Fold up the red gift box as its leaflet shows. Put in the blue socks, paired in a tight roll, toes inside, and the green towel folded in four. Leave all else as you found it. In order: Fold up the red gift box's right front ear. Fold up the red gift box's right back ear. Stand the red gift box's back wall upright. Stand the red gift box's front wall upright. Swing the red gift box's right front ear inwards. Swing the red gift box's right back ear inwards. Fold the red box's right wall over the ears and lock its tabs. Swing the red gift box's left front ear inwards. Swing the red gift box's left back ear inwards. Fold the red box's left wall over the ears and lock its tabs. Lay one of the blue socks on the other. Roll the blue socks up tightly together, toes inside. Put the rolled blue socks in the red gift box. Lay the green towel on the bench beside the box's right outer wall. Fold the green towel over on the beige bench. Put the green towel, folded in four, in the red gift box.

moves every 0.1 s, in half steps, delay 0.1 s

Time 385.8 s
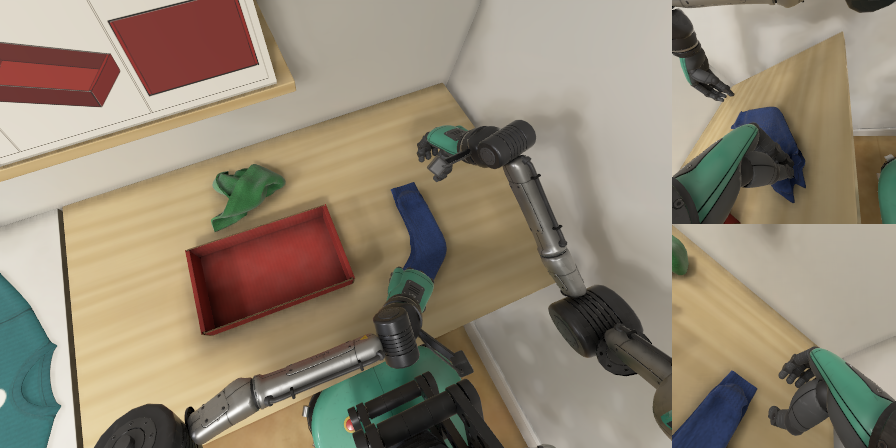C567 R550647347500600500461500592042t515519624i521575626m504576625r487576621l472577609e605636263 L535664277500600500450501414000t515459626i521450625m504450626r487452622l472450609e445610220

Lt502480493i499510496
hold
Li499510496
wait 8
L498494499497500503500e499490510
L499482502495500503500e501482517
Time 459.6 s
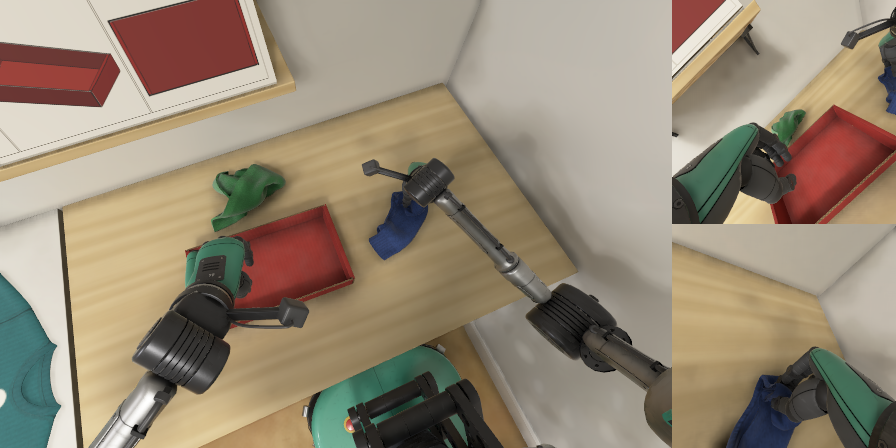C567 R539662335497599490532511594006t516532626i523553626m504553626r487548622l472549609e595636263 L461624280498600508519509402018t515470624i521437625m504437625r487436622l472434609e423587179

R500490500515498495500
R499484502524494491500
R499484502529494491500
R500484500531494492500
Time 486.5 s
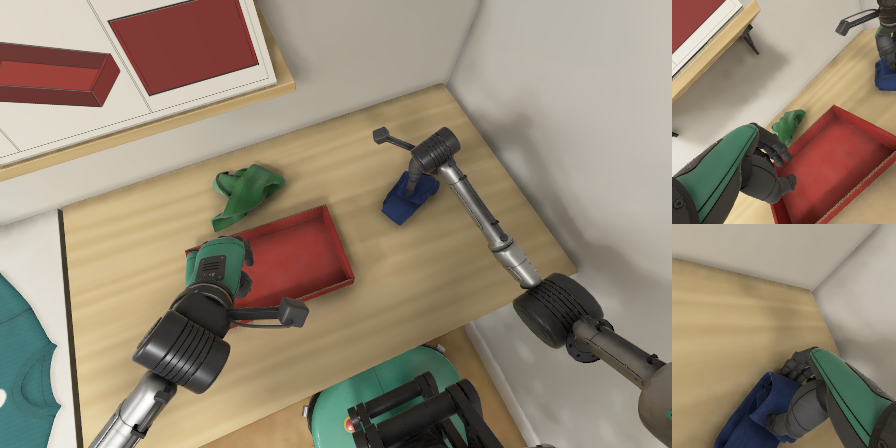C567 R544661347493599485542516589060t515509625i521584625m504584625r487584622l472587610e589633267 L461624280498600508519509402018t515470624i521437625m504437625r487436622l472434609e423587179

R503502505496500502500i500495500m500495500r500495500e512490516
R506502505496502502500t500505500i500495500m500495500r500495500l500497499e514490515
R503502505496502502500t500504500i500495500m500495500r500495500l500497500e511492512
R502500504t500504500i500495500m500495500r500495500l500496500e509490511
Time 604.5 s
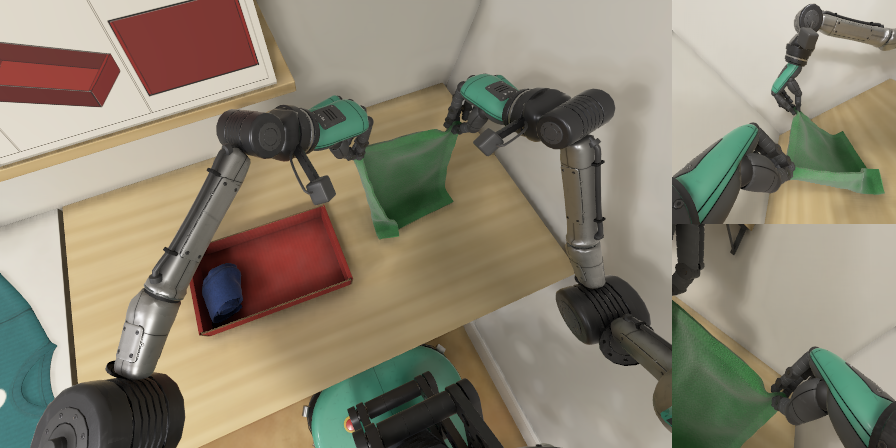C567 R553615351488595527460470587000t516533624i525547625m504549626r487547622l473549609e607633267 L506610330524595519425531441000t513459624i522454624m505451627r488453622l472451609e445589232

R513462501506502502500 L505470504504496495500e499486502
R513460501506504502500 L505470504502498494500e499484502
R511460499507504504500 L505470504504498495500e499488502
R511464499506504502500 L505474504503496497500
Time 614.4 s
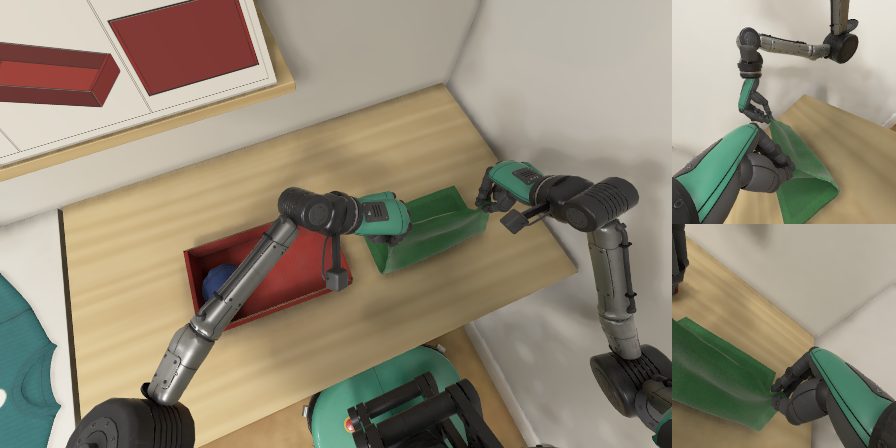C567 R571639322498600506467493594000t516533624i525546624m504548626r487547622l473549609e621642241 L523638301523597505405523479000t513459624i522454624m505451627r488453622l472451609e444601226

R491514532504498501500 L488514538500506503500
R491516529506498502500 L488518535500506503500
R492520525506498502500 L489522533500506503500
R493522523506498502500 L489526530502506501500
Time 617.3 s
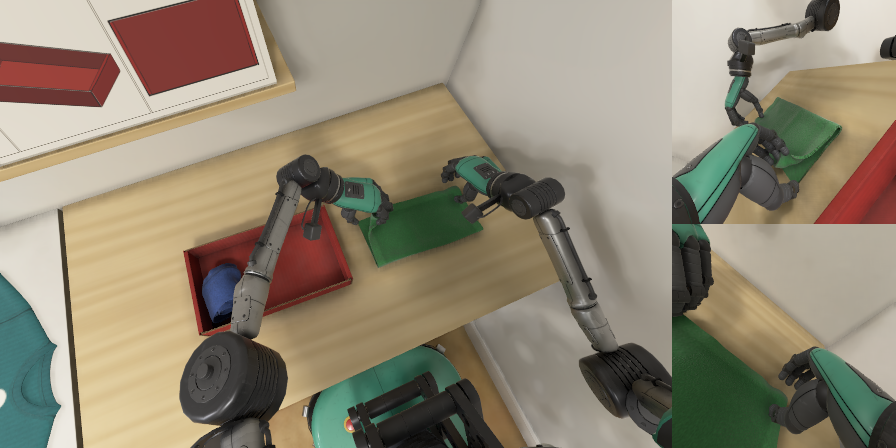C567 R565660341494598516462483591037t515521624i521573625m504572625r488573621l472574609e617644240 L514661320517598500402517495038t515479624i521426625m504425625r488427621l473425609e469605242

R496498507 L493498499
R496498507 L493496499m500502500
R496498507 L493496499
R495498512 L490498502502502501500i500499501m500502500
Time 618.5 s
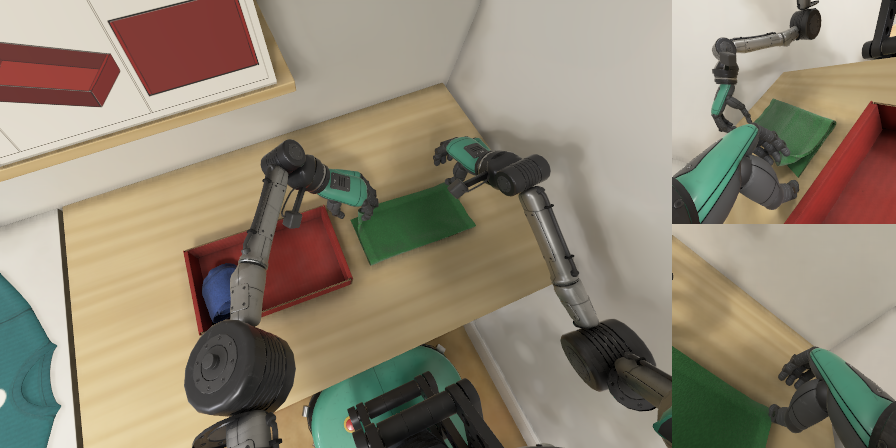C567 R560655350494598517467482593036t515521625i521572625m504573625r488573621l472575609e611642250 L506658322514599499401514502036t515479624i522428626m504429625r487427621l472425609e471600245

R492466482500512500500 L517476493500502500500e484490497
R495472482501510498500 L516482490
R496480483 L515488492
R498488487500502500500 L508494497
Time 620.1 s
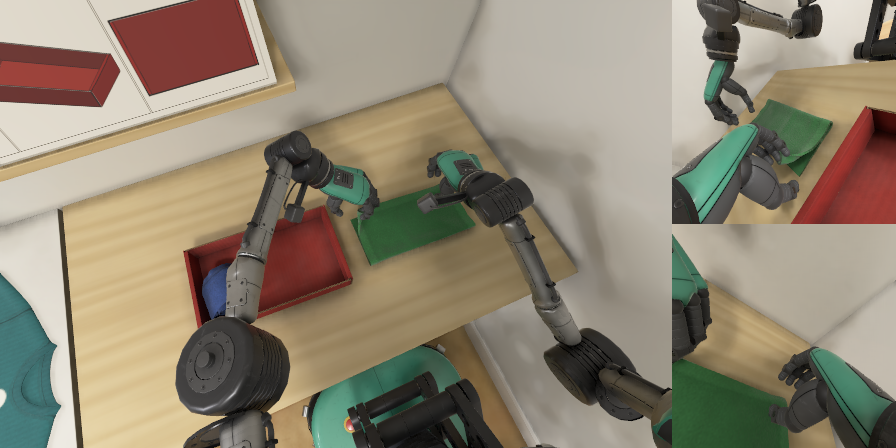C567 R550646334498598518489482598036t515521625i521572625m504573625r488573621l472575609e604645246 L505655321506600499400506506036t515479624i522428625m504427625r487427621l472425609e471597246

R464494456500516500500e495500503 L483504501501502508500i499500500m500501500
R464496456500516500500e489500504 L483504501501504508500
R463498457500514500500e486498507 L486502501501504508500
R463498457500514500500e485496511 L492502501501504508500
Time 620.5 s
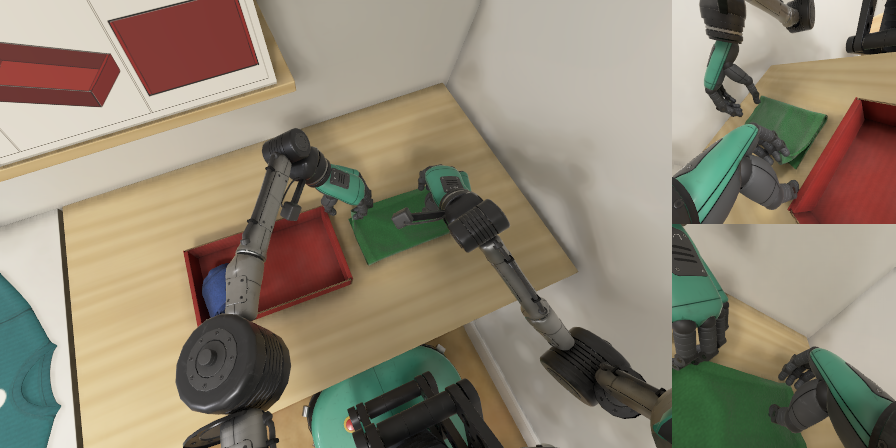C567 R543645325500598518500482598036t515521625i521572625m504573625r488573621l472575609e602645246 L502656322500600500400500508036t515479624i521428625m504427625r487427621l472425609e471596246

R465500458498516499500e478498507 L497492500500502503500
R465502458498518499500 L501484498501500496500
R462504459500518500500 L504478498499498492500
R460506457500516500500 L508478497498496490500
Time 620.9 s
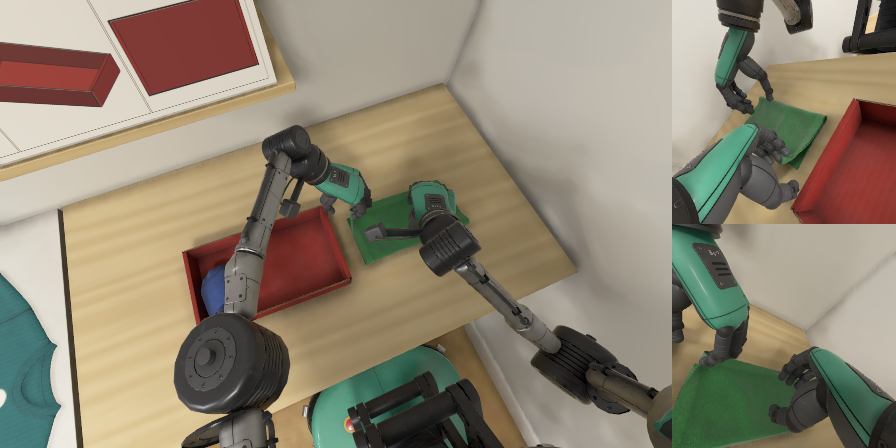C567 R536645316502598518512482598036t515521625i521572625m504573625r488573621l472575609e598645246 L501654322499600500400499509036t515479624i521428625m504427625r487427621l472425609e471595246

R462508459500516500500 L513482498498496490500i500499501
R463510460501516498500 L513492498499498492500
R462512459501518498500 L513498501499498492500
R462514459498518499500 L514500499501498490500
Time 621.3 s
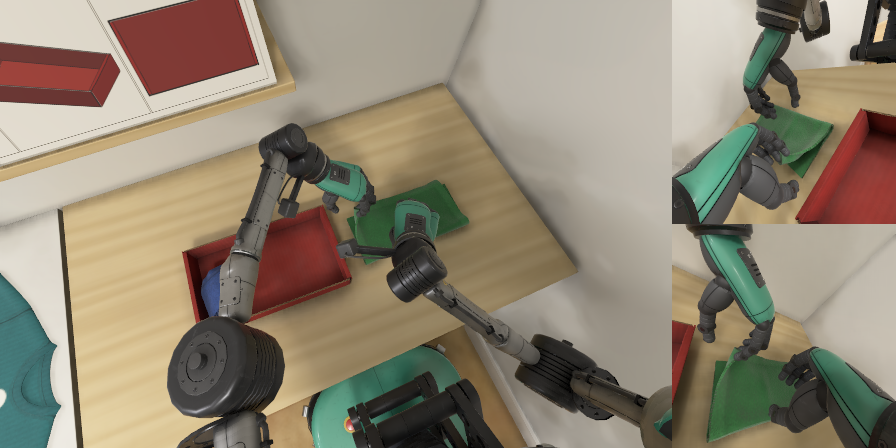C567 R528647308504598518523482596036t515521625i521572625m504573625r488573621l472575609e590645243 L504652321505600499400505507036t515479624i521427626m504427625r487427621l472425609e469595246

R460514460498516499500e462496488 L516500500499498489500
R462516461500516500500e469494499 L517500499499498492500i500500499
R470512468500514500500e478494507 L517498502500500494500
R480510480500510500500e486496509 L513500501500500494500
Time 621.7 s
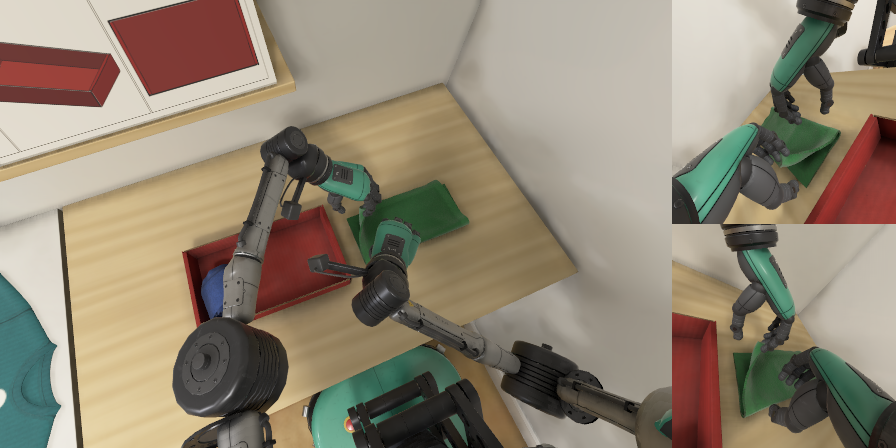C567 R521651300506598517534482592036t515521625i521572625m504573625r488573621l472575609e582645241 L507652321512599499401512505036t515479624i521427625m504428625r487427621l472425609e470596246

R489504491
R495502496
hold
L500500500
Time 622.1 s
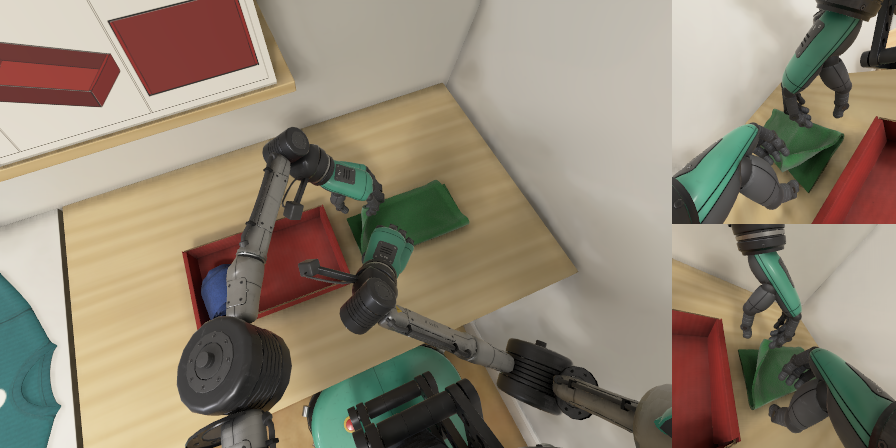C567 R519652298507598517537482591036t515521625i521572625m504573625r488573621l472575609e580644242 L508652321514599499401514506036t515479624i521427625m504428625r487427621l472425609e471597246

hold
hold
L494502500502500504500
L489506501501502508500
L483512501501502514500
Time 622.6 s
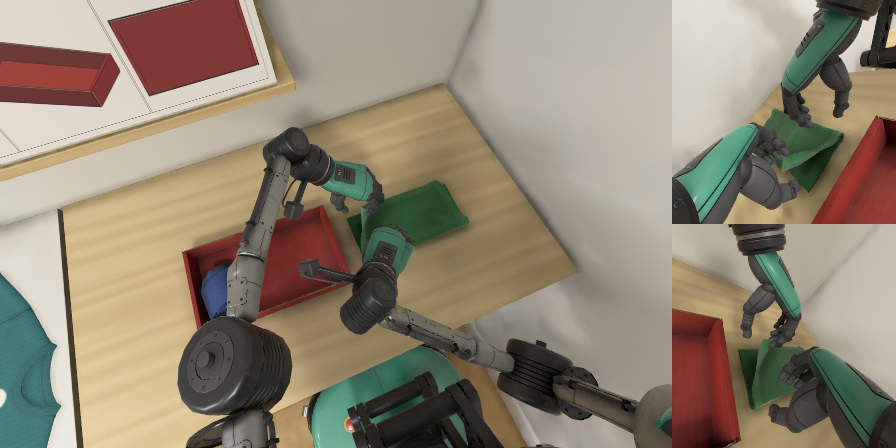C567 R519652298507598516537482591036t515521625i521572625m504573625r488573621l472575609e580644242 L508652322513599499401513506036t515479624i521427625m504428625r487427621l472425609e471597246

L482516503501504517500
L476518503503504518500
L477516502501504517500
L482512500501502514500
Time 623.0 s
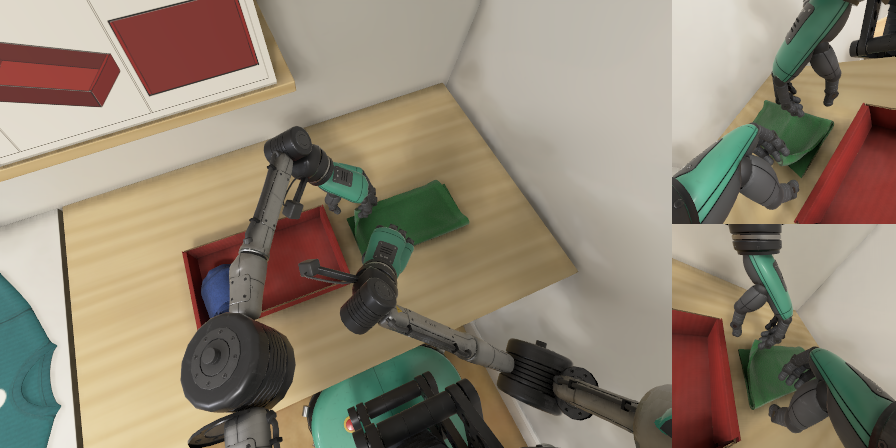C567 R519652298507598516537482591036t515521625i521572625m504573625r488573621l472575609e580644242 L504655322502600500400502508036t515479624i521427625m504428625r487427621l472425609e472596247

L489508501501502511500
L493504502
hold
hold
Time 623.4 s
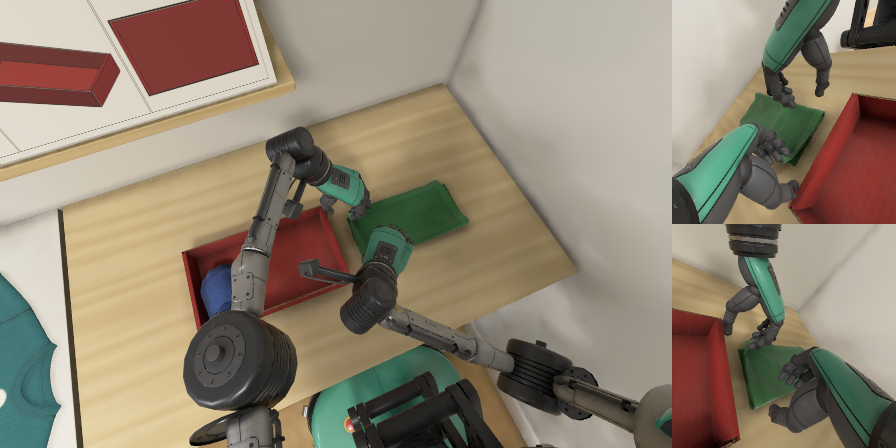C567 R519652298507598516537482591036t515521625i521572625m504573625r488573621l472575609e580644242 L501657322494600500401495509036t515479624i521427625m504428625r487427621l472425609e473595247

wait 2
Li501504501
Li501510498
hold
Li500509498
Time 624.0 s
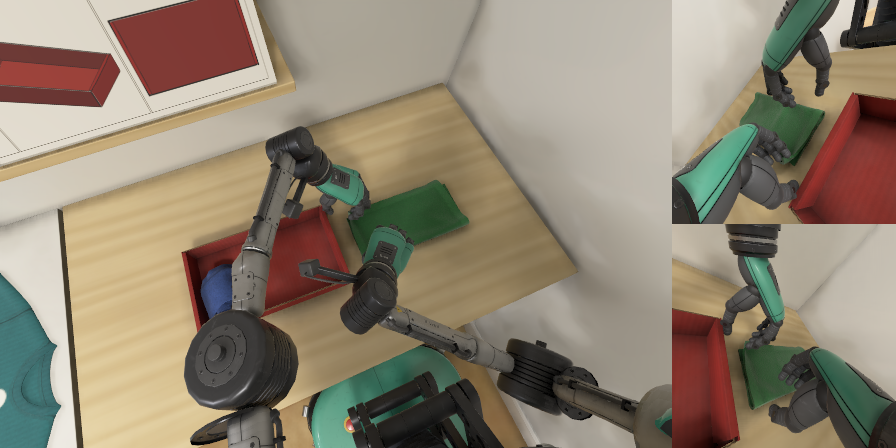C567 R519652298507598516537482591036t515521625i521572625m504573625r488573621l472575609e580644242 L501657322494600500401494509033t515479624i522434624m504428625r487427621l472425609e473595247

Li500508497
Li499508497
Li499508497
Li499506498
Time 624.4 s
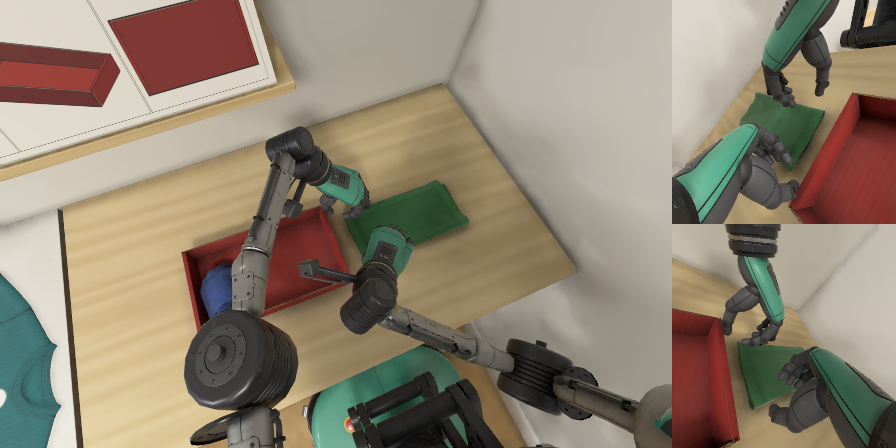C567 R519652298507598516537482591036t515521625i521572625m504573625r488573621l472575609e580644242 L500657322494600500401494509028t515479624i521444621m504428625r487427621l472425609e473595247

Li500506499
Li500506498
Li500506498
Li499506497
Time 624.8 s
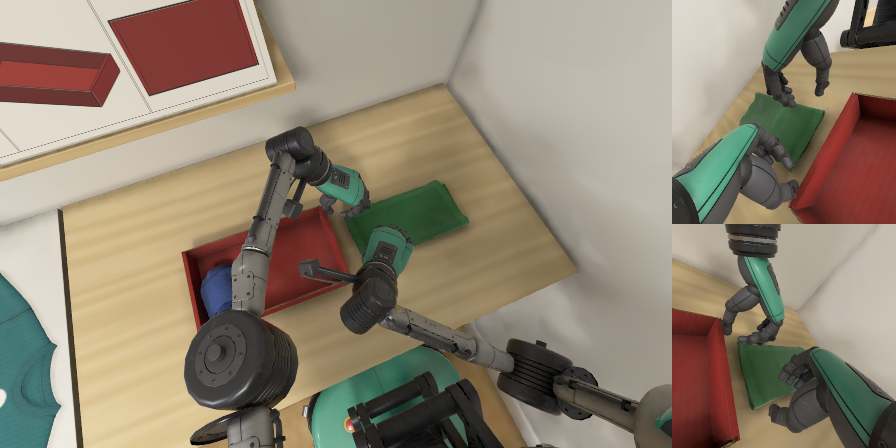C567 R519652298507598516537482591036t515521625i521572625m504573625r488573621l472575609e580644242 L500657322494600500401494509024t515479624i521452619m504428625r487427621l472425609e473595247

Rt500499500i500502501m500501500r500502500l500502500 L501500498i500487505m500499500
R500502500e505498507 L504500498500500497500t500501500i500473508r500499500l500499500
R502504501499500502500i500501500r500501500e506498511 L508502497501498496500i501474507
R502508504496500502500e506498508 L514502496500498494500
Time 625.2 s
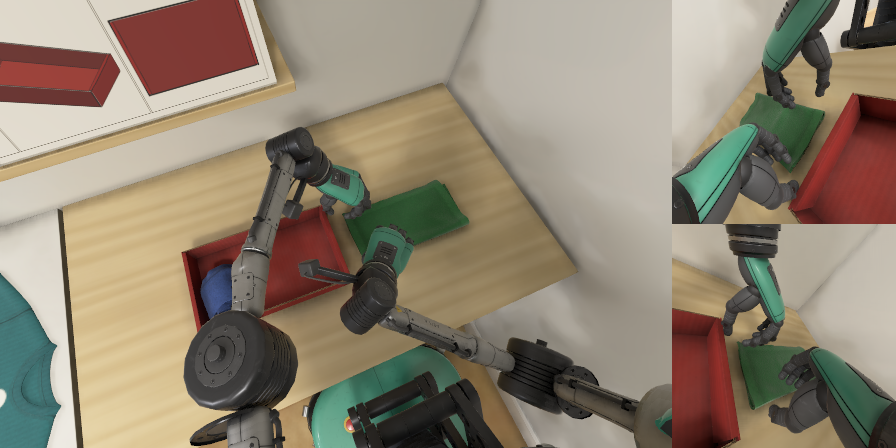C567 R519652298507598517537482591038t515520625i521574626m504573626r488574621l472576609e581644242 L501657322496600500401496509033t515479624i521436624m504427625r487427621l472425609e473595247

R500512506 L520502496499498492500
R499512504496500502500 L522500496498498490500
R500512503 L521502494498496490500
R499510504496500502500 L518502497499496492500
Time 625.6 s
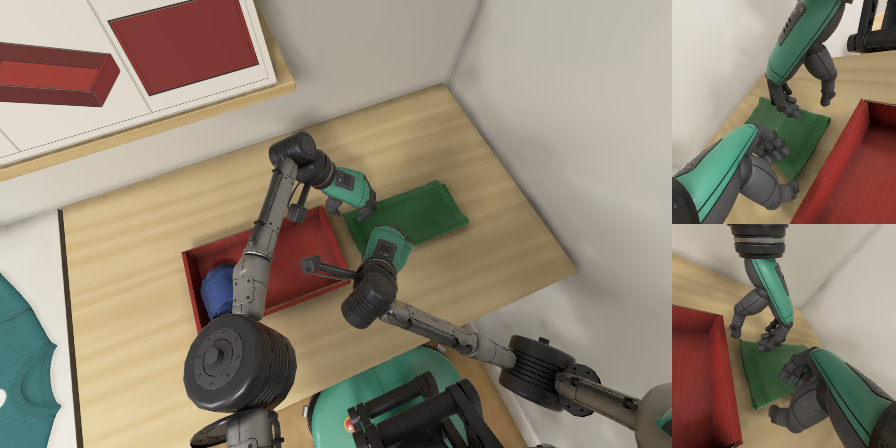C567 R519654299505599514537485592038t515520625i521574625m504574626r488574621l472577609e581644243 L505658321501600499400501508038t515479624i521427625m504427625r487426621l472424609e472597246

R500510506 L515502498499498492500
R500508503 L514502496
R502506501499500502500 L511502496501500496500
L506500500500498497500
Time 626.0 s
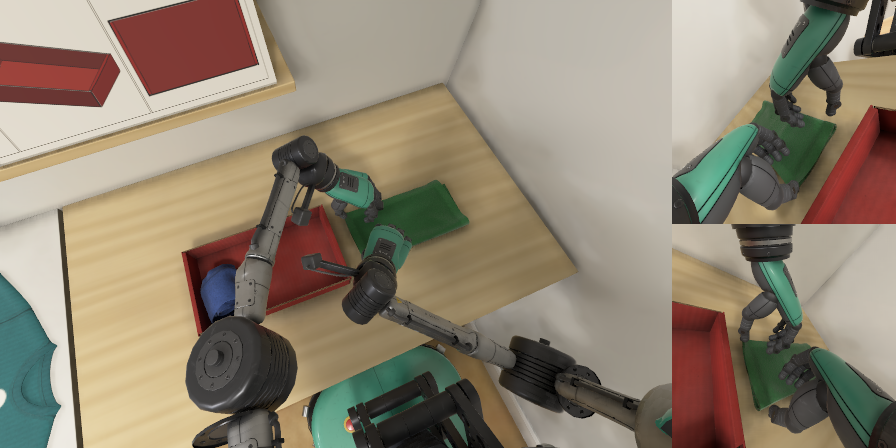C567 R519656300505599512537487592038t515520625i521574625m504574626r488574621l472577609e581644243 L508658321506600499400506506038t515479624i521427625m504427625r487426621l472424609e472598246

hold
L500498500500500500500
hold
hold
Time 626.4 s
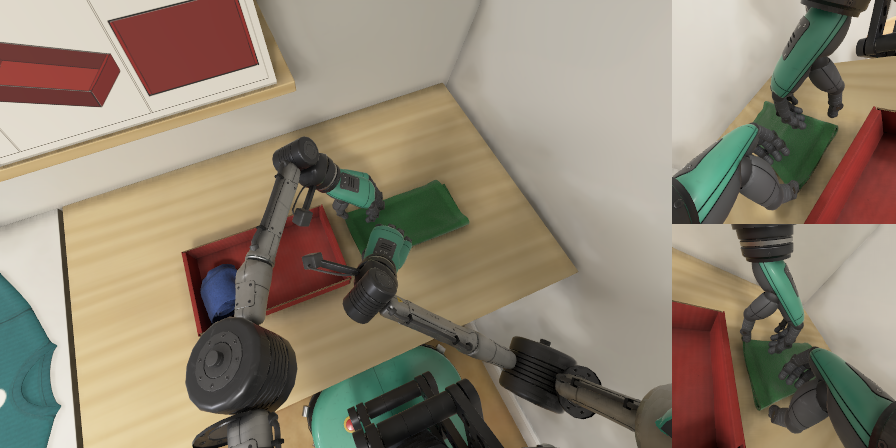C567 R519657300504599512537488592038t515520625i521574625m504574626r488574621l472577609e582644243 L509658321507600499400507506038t515479624i521427625m504427625r487426621l472424609e472599246

R500502500 L500504500
R500506500 L501508498
R500512500 L501512498
R500516500 L501514498
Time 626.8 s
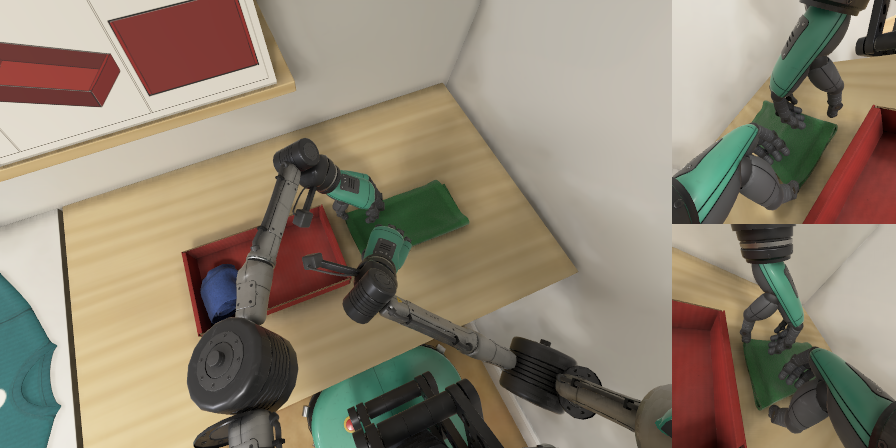C567 R519658300504599512537488592038t515520625i521574625m504574626r488574621l472577609e582644242 L509659321507600499400507506038t515479624i521427625m504427625r487426621l472424609e473599246

R500518500497500500500 L503518500500500503500
R500518500 L504518498
R501516498 L503516500
R501514498 L501514498
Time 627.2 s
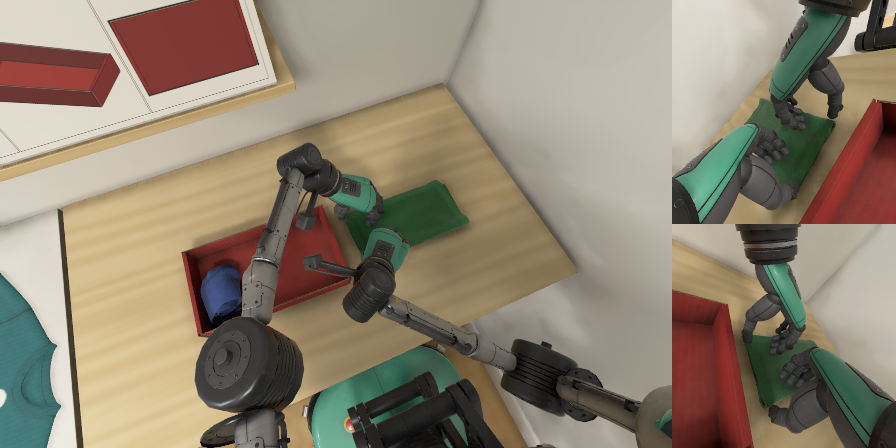C567 R519661300504599510537489592038t515520625i521574625m504574626r488574621l472577609e582644242 L509663321506600499400506506038t515479624i521427625m504427625r487426621l472424609e474600246

R500510500 L501510498
R500508500 L501510498
hold
Li499499500
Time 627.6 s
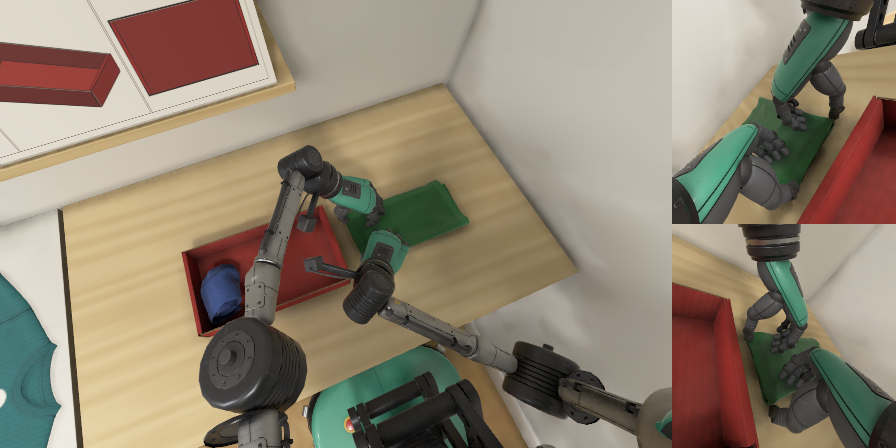C567 R519663300504599510537489592038t515520625i521574625m504574626r488574621l472577609e583645241 L509664321506600500400506506037t515480624i521428625m504427625r487426621l472424609e475601246

R499500502499500502500
hold
Lt500500501m500498501
Li500498501
R502504501 Lm501498501
R502506501 Li500498500
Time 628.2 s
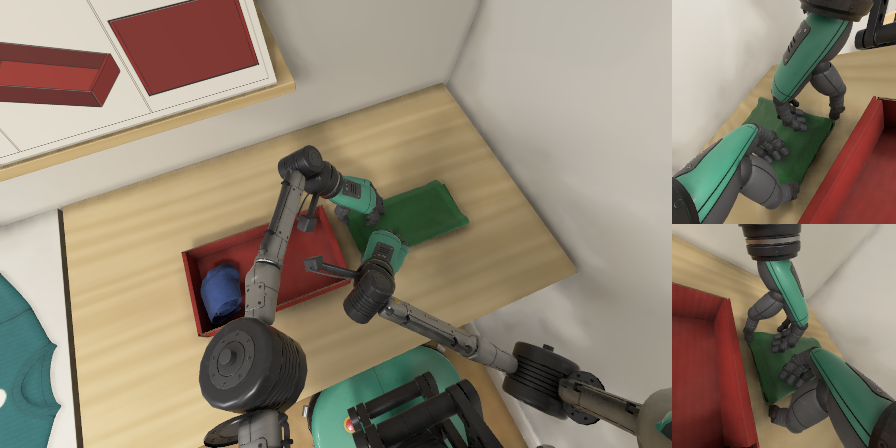C567 R519663300504599510538489592039t515520625i521574625m504574626r488574621l472577609e583645241 L510664321506600500400506506038t515480625i521427625m504427625r487426621l472424609e475601246

hold
hold
R500504503t500506500i500495500m500495500r500496500l500494500 Lt500494500i500504500m500505500r500505500l500504500
R500504503501500498500
R500504506i500495500m500495500r500496500l500494500 L501508498t500493499i500505500r500505500l500504500
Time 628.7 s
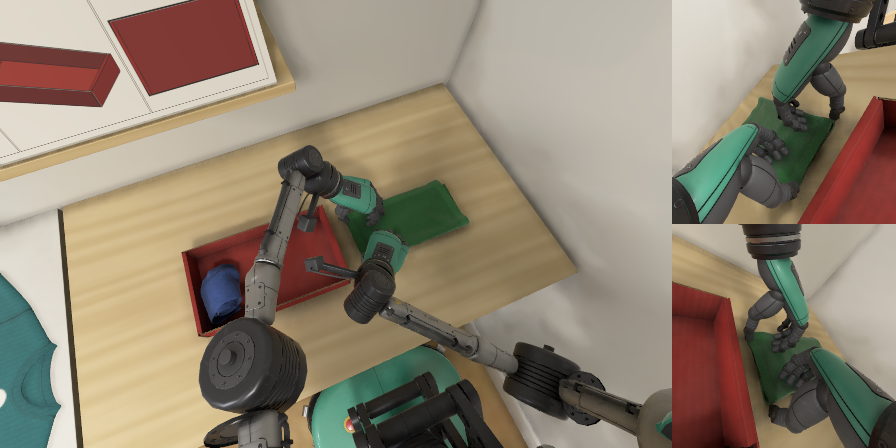C567 R519664300504599510538489592038t515520625i521573625m504573626r488573621l472575609e583645241 L510664321505600500400505505037t515479625i521427625m505427625r487427621l472425609e475601246

Rt500505500i500495500m500494500r500496500l501495500 L501508498t500493499i500505500m500505500r500505500l500505500
R500504506t500505500i500495500m500494500r500496500l501495500 L501508498498500499500i500505500m500505500r500505500l500505500
Rt500505500i500495500m500494500r500496500l500495500 Li500505500m500505500r500505500l500505500
R500504503t500505500i500494500m500494500r500496500l500495500 L500508497t501497500i500506500m500505500r500505500l500506500
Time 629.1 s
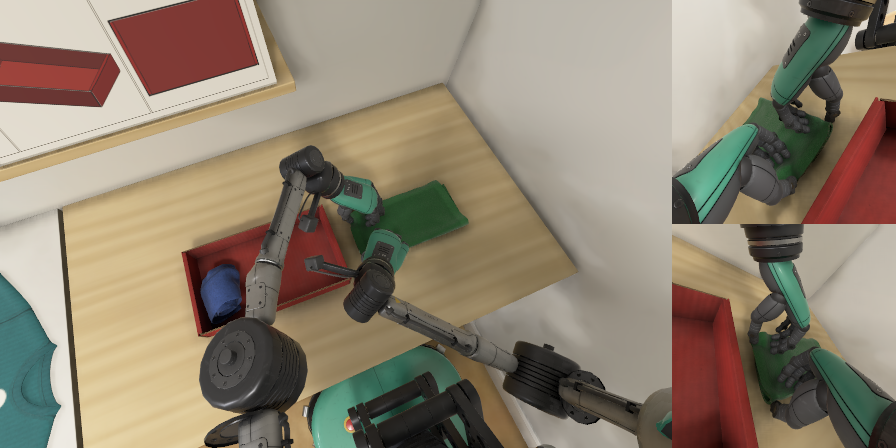C567 R519664301504599511538488592025t515527625i521568626m504567626r488568621l473568609e583645241 L510664321506600499400506506025t514472624i521432626m504433625r487434621l472431609e475601246

R500504503501500498500t500505500i500494500m500493500r500496500l500495500 L500508497500500500500t501497500i500506500m500505500r500505500l500506500
R500504503t500505500i500493500m500493499r500496500l500495500 Lt500497500i500507499m500505500r500505500l500506500
R500504503t500505500i500493500m500493499r500496500l500495500 L498508499t500496500i500507499m500505500r500505500l500506500
R500504503t500506500i500492499m500493499r500496500l500495500 Lt500496500i500507499m500505500r500505500l500506500
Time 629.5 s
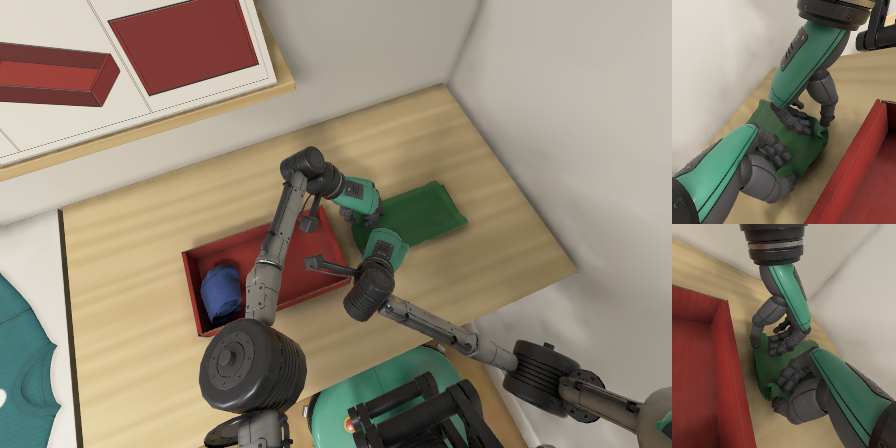C567 R519663301505599512538487592014t515533625i521562626m504562626r488563621l472561609e583645241 L511664320507600500400507506018t515470624i521437626m504438625r487440622l472439610e475601246

R500504503500500500500t500506500i500491499m500493499r500496500l500495500 L498508499498500499500t500495500i500506500m500506500r500505500l501506500
R499504502t500506499i500491499m500493499r500496500l500495500 Lt500495500i500506500m500506500r500506500l501506500
R499504502t500508499i500491498m500493499r500495500l500495500 L498508499t500494499i500507499m500501499r500506500l500506500
Rt500504499i499496498m500493499r500495500l500495500 Lt500493499i500508499r500506500l500505499
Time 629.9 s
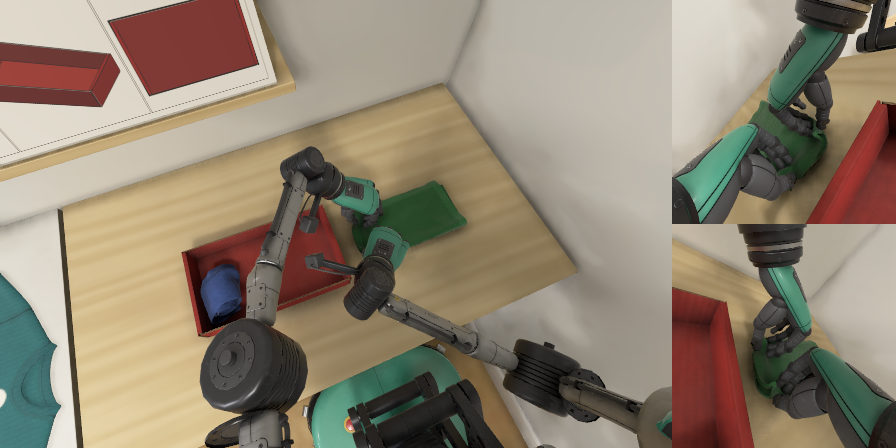C567 R519663302505599513538487592005t515536626i522557627m504556626r488559622l472555609e583644242 L512664320508600499401508506011t515468625i521441626m504441626r487446622l472446610e475601246

Rt501510497i499492497m500496498r500491500l500495500 Lt500496499i499508499r500505500
Rt502519494i498487496m501494497r500490499 Lt501494498i499505498m500502499r500501499l500498500
R500506500t503527489i498482494m501493495r500492499 Lt502485495i499510496m500506499l500498500
Rt503528488i498482493m501492496r501494497 Lt503476492i499513494m500508498
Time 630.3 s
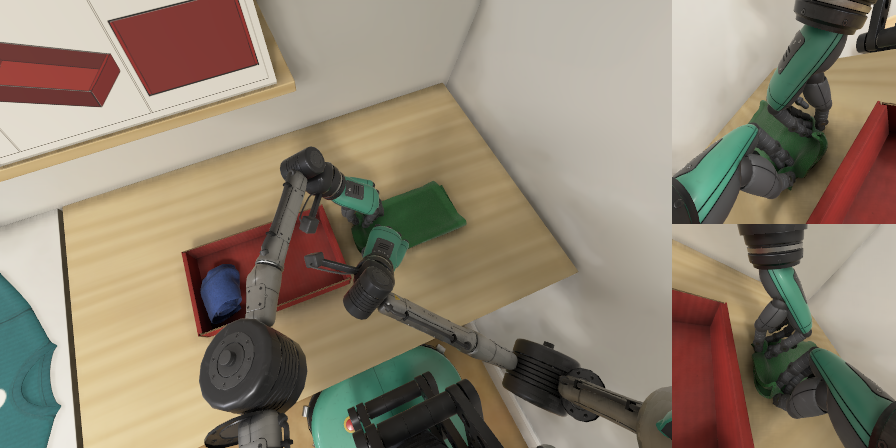C567 R519663302505599513538487592003t515537625i521556627m504554626r487553623l472549609e583644242 L512664320508600499401508506008t514466625i521445627m504441625r487452622l472450609e475601246

Rr501494497 Lt503474490i499513494m500508497
Li498513494m500508497r500501500l500501500
Rr501496498 Lt503475490i498513494r500502500
Rr502495498
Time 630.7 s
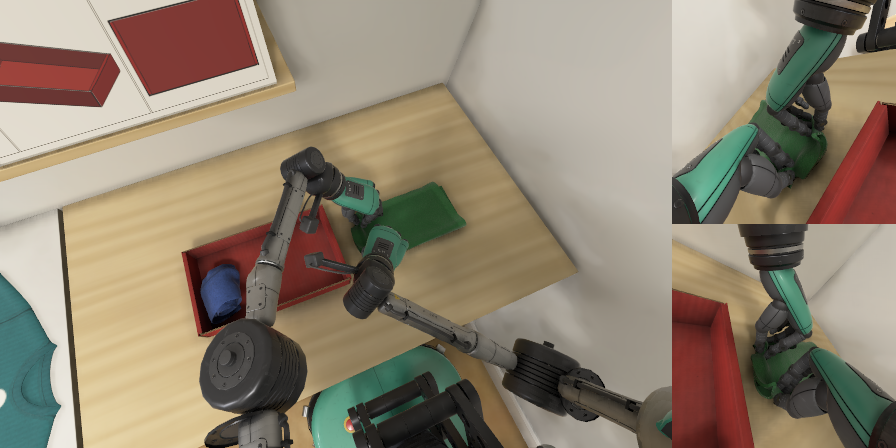C567 R519663303505599513537487592002t514537625i519555627m504554626r487550622l472548609e583644242 L512664320508600499401508506003t515464624i521448626m504443625r487450621l472449609e475601246

Lt504475490
R501504498501500498500r501496498 L497506503m501508497
R501496498 L499500502500498497500
R501486498505500497500 L499490502501498496500
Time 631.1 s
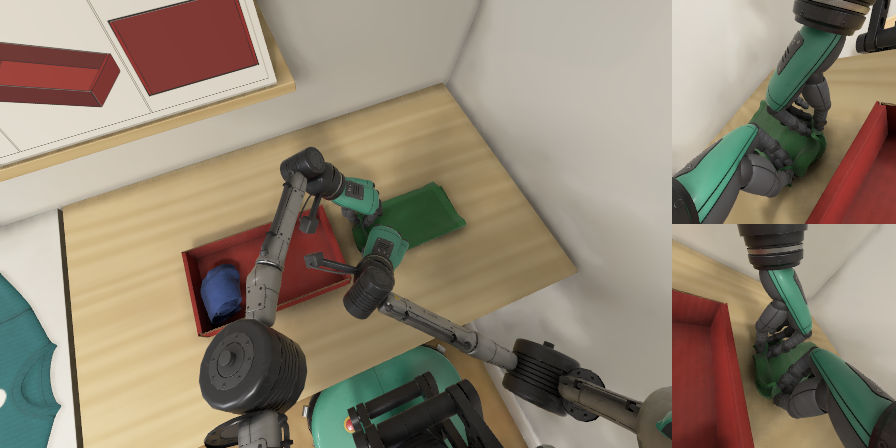C567 R519663302505599513537486592002t514537625i519555627m504554626r488550622l472548609e583644242 L511664320508600499401508506003t514462624i520446626m504443626r487452621l472450609e475601246

R501476498508500497500 L500480503501500493500
R503468500511500496500 L500470503499498492500
R506464500511498496500 L504466501498498490500e486488501
R506466500512496495500 L504466501498496490500e483490498
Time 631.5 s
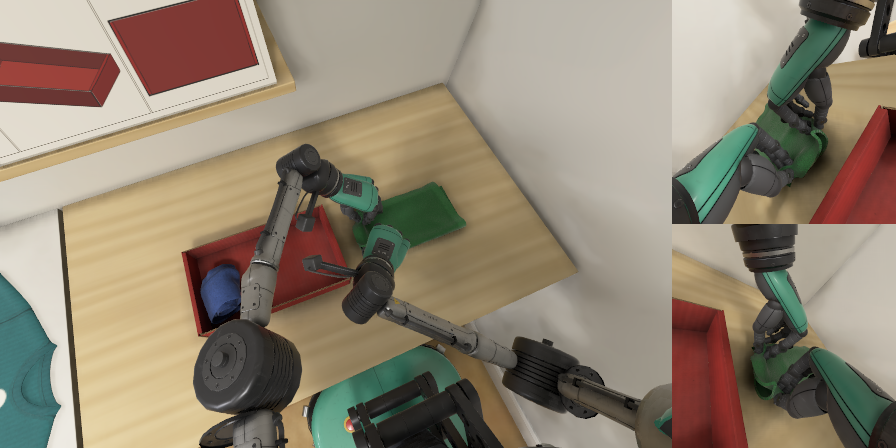C567 R519659303507598518537480591002t514538625i519555627m504554626r488547620l472548609e583644243 L512660320512599499401512505002t514462624i520445627m504443626r487452621l472450609e473601245

R504470501510496495500 L506468502499496492500e487494497
R504474501508498497500 L506474502499496492500e491496498
R504480501505498497500 L506480502501498493500
R504488501504498498500 L503488503500498494500
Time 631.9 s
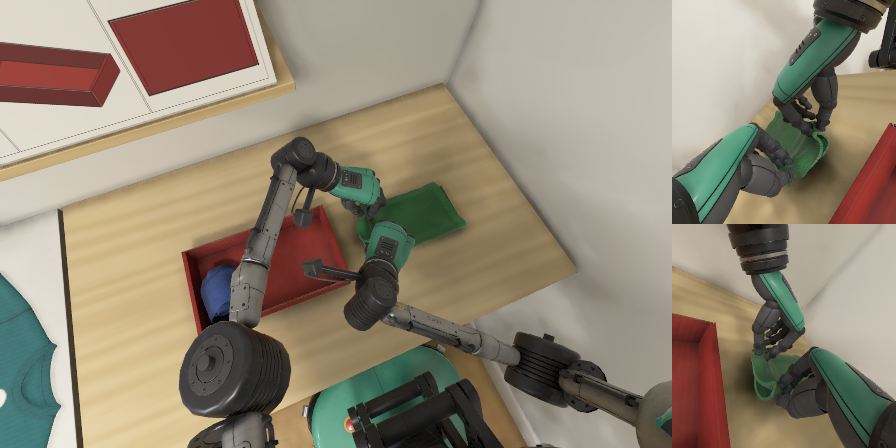C567 R520652303509596526534473590002t514538625i519555627m504554626r488547620l472548609e584644245 L513654321519598499402519503002t514461624i520445627m504443626r487452621l472450609e470599245

L502492501
hold
hold
hold
R504492501501496498500 L504494501500496500500
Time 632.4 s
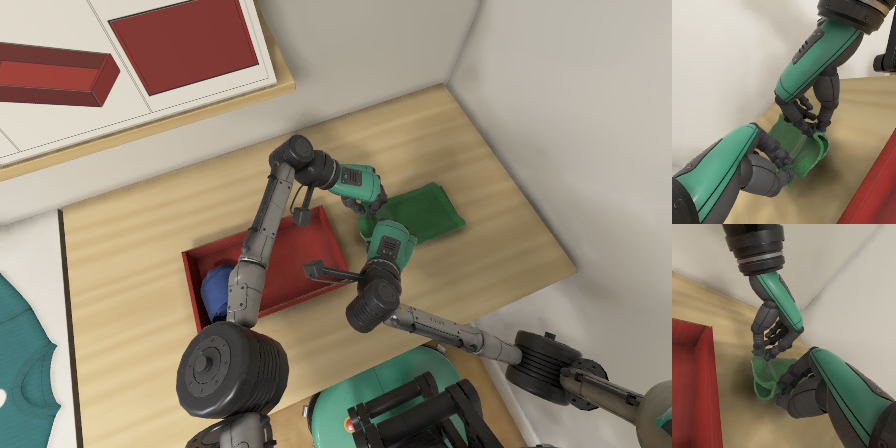C567 R521651303510596527533471590002t514538625i519555627m504554626r488547620l472548609e585644245 L513652321521598499402521502002t514461624i520445627m504443626r487452621l472450609e470599245

R513484503501492498500 L509484502501494498500
R520474507503488500500e529498515 L512474505500490497500
R526468510504486498500e537498519 L514468505500486497500
R528460514506482500500 L517460507501482496500
